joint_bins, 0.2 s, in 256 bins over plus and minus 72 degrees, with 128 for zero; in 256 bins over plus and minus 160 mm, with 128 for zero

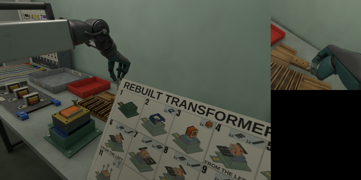R joints 10 98 253 0 -60 0, 878 -137 182, 1 0 -100, 98 -18 1, 14, tips 15 32 122, 24 60 122, 6 62 123, -8 28 66, -17 30 58. Torso joints 633. Base. Camera 410 -506 402, 79 45 -42, 53 -84 8

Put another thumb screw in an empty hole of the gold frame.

130 130 95 129 126 126 1 128 130 127 128 127 128 128 127 127 128 128 127 128 128 128 128 128 128 128
